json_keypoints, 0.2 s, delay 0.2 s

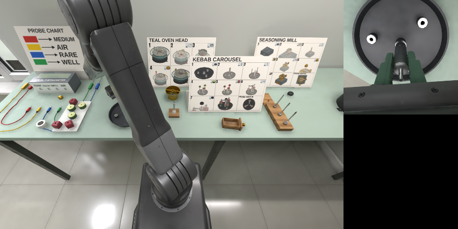R 456 254 952, 0 0 -100, 72 -70 0, 21. Base. Head 0 50. Camera -92 1 1506, 64 0 -77, 0 -100 0
{"arm": {"points": [455.9, 254.2, 1072.5, 441.2, 268.6, 952.5, 470.8, 239.8, 952.5]}, "base": [0.0, 0.0, 0.000], "head": [-0.001, 0.873]}

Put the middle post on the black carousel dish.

{"arm": {"points": [455.9, 253.0, 1067.6, 448.6, 260.7, 947.6, 462.9, 246.7, 947.5]}, "base": [0.0, 0.1, 0.000]}
